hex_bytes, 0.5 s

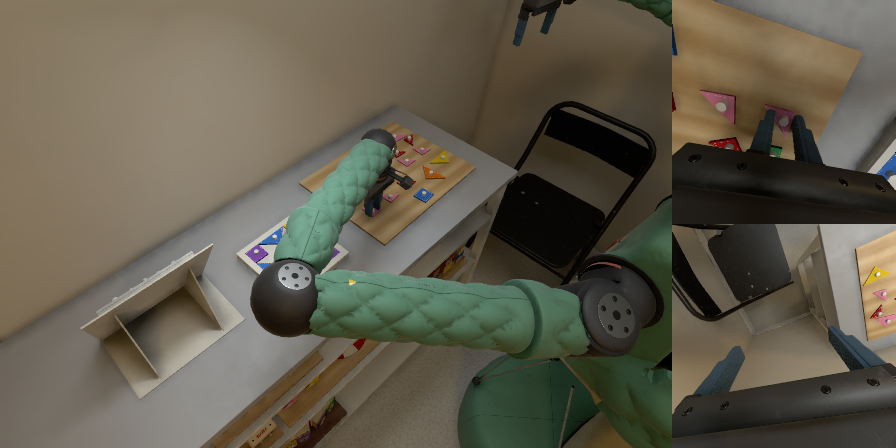R 550 606 1246, 0 100 0, -81 0 -58, 110. L 94 886 838, 0 100 0, -67 0 -74, 24. Camera 912, 0 75 66, 100 1 0

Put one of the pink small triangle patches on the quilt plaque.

8017FE8008008008010007FA8038057FE8087FFE28
